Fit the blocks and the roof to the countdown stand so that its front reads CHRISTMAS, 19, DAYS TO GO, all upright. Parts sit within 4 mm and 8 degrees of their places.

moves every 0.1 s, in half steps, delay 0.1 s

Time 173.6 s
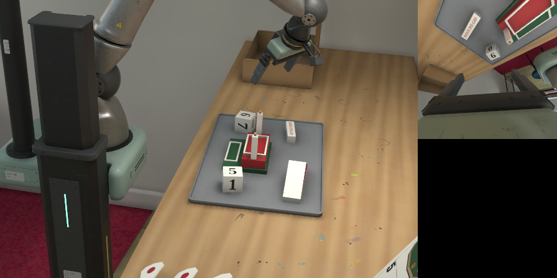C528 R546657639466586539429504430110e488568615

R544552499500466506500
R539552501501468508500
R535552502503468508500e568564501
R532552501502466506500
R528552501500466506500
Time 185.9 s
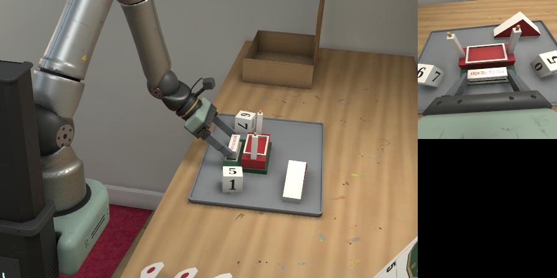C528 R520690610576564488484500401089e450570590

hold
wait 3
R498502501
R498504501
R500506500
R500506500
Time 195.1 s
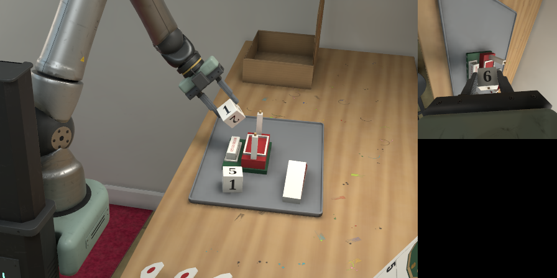C528 R517672622567572483574435515044e448564578

R507500483477474508500
R509502482477472508500
R508504480477472508500
R510504480477472508500
R510504481477472506500
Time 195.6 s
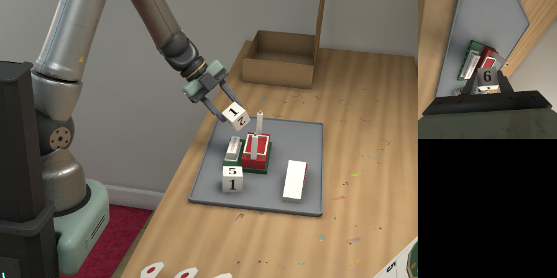C528 R519673617566574485570447548044e449562574

R512504481479472505500
R512506481479472507500
R512504481477472508500
R512504481477472506500
R512506481479472505500
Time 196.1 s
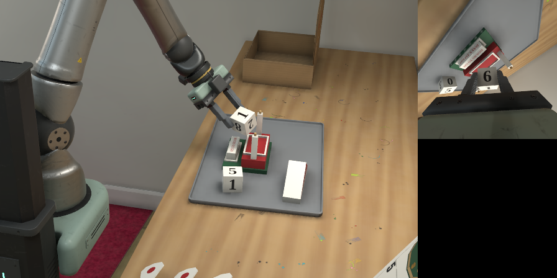C528 R523674612565575486556465576044e450562572

R512506481479472505500
R512506481479472505500e511498488
R512506481479472505500
R512506481479472505500
R512504481479472505500
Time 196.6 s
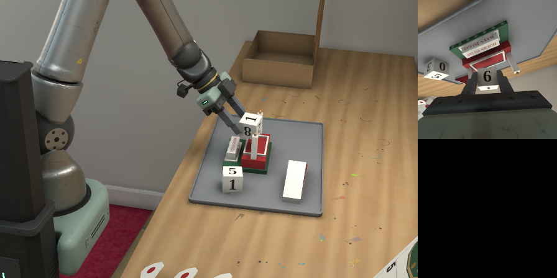C528 R527676606565576488533486593044e452561569

R511506483481474507500
R510508486485478505500
R507516489488486502500
R502520493494492500500
R502518499498496501500
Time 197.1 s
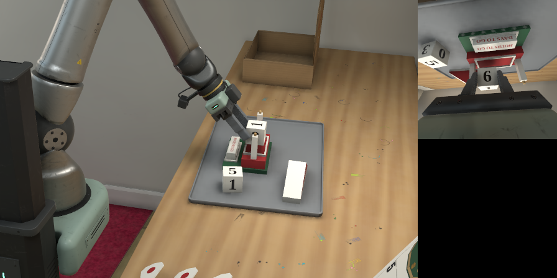C528 R529679603564576490517500599044e454562569

R500512500
R500510500
R500506500
R500504500
hold
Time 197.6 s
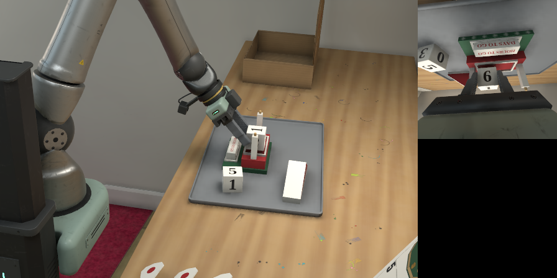C528 R529682603563577490516500599044e456563570

R500502500
hold
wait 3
R503502501
R503504501
R500506500
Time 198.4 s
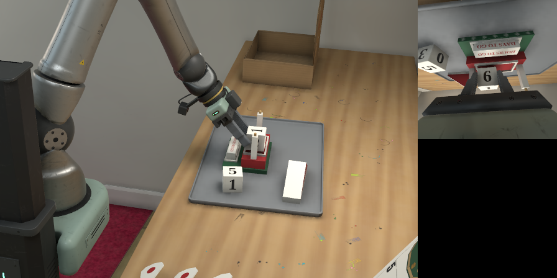C528 R529683603563577490516500599044e456564571

R500508500
R500510500
R500508500
R499506498
R500502500
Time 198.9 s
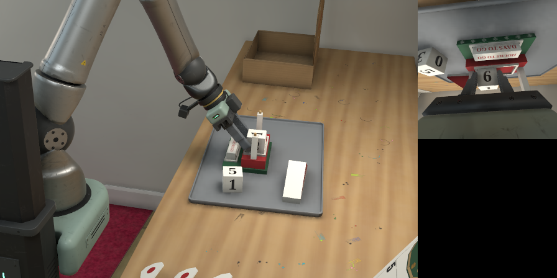C528 R529685603563577490516500599044e458565572

hold
hold
hold
R500502500500500500513
hold
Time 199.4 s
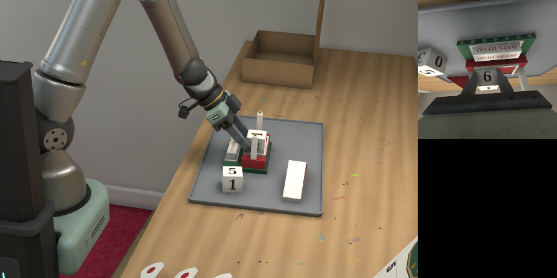C528 R529685603564577490516500599057e458565572

hold
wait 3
R488486502
R473470503
R460454500499498503500
R454450491500496506500
